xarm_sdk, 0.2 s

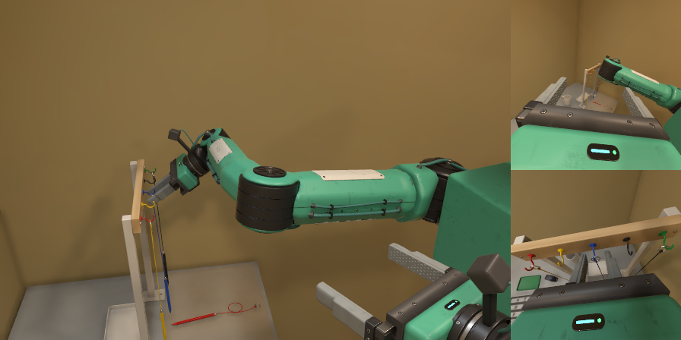R 614 -629 1295, 80 -15 -58, -19 -98 0, 34. L 467 64 1541, 28 -96 -7, -96 -28 -1, 110. Camera 731 417 1895, -31 -83 -46, -94 35 0
right.set_servo_cartesian([614.1, -629.0, 1295.1, 179.9, -54.5, -10.7])
right.set_gripper_position(259)
left.set_servo_cartesian([466.5, 63.7, 1541.2, -172.4, -85.9, -81.3])
left.set_gripper_position(850)

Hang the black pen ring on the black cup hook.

right.set_servo_cartesian([613.6, -628.6, 1295.1, 179.9, -54.5, -10.6])
left.set_servo_cartesian([466.6, 63.6, 1541.2, -171.6, -85.9, -82.1])
